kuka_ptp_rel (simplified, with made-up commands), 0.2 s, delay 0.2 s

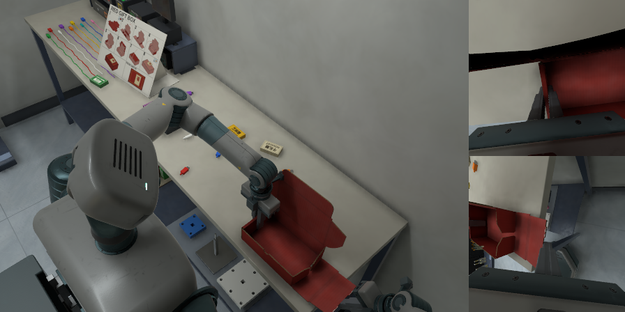R joints 71 59 -104 101 -74 42 -153, 526 -255 853, 0 54 -84, 0 -84 -54, 0. L joints 76 30 -103 107 -108 75 -99, 529 107 865, 0 0 -100, 0 -100 0, 9. Torso joints 809. Base. Camera -39 -393 1988, 46 51 -73, 74 -67 1

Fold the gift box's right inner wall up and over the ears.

R: PTP_REL {A1 0.05, A2 -0.18, A3 1.50, A4 1.42, A5 1.54, A6 -0.52, A7 0.52}
L: GRIP(5.5)
